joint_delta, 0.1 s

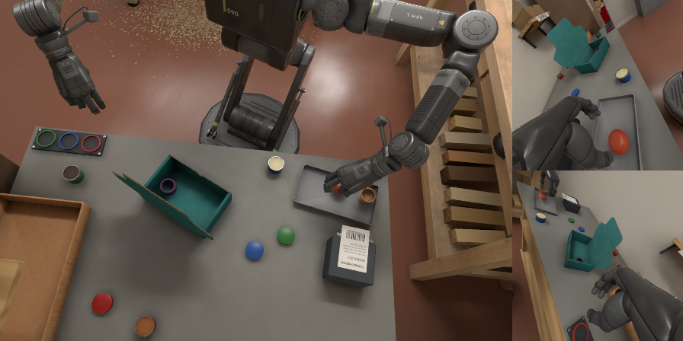R joints 79 58 -59 100 96 -75 -15, 487 -231 218, 0 0 -100, 56 83 0, 26, tips 15 26 124, 23 67 125, 6 68 125, -10 40 66, -21 39 60. L joints 42 102 -59 107 128 -45 -61, 342 446 87, 0 0 -100, -66 75 0, 68, tips 15 -5 124, 23 -88 126, 6 -88 125, -10 -40 66, -22 -39 60. Torso joints 282. Base. Camera 776 341 1009, -36 -13 -92, -44 89 4

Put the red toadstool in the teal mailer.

R500500500500500500500501t500500500i500500500m500500500r500500500l500500500 L508515473480543481426501t500500500i500500500m500500500r500500500l500500500 B500500500
